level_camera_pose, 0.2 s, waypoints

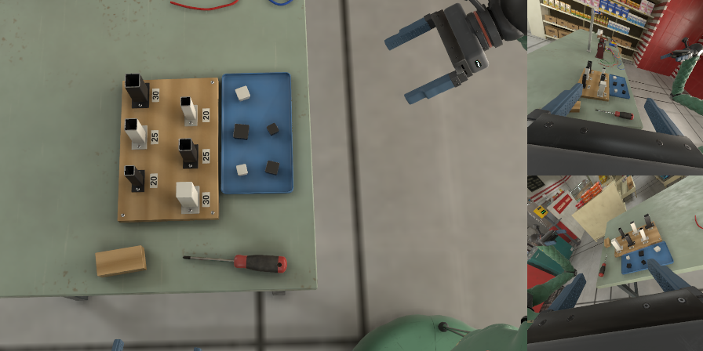R 195 989 451, -86 41 -29, -17 31 94, 110. L -188 999 6, 12 24 96, 99 -8 -10, 110. Camera 2086, -3 96 27, 100 3 0
R549747363414541471483531594110 L453750252512524596599492490110

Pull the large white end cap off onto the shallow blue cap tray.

R538749358416548473486528595096 L453750252512523596599492490110
